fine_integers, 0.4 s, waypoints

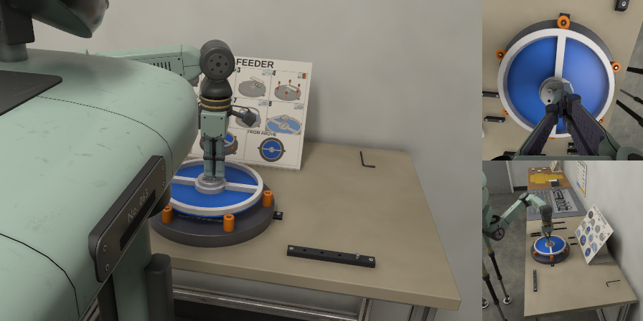R 612 -111 111, 0 0 -100, -99 -10 0, 0. Base. Camera -261 -306 589, 88 14 -45, 17 -98 4
61181,-11129,11147,23328,-21031,-60,0,0,0,0

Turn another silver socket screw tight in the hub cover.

61155,-11171,11129,30357,-8116,-3,0,50,-1,0
